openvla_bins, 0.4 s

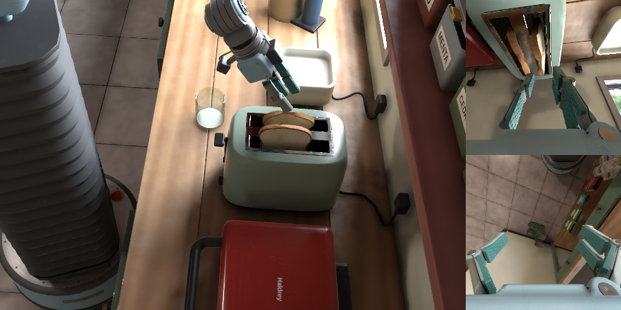R -575 201 792, -4 59 81, 95 -22 21, 120. L 108 -120 1070, 52 55 66, 14 -81 56, 34. Camera 1059, 4 -59 -81

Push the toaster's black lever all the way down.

128 128 128 128 128 128 255 121 124 126 125 136 119 72
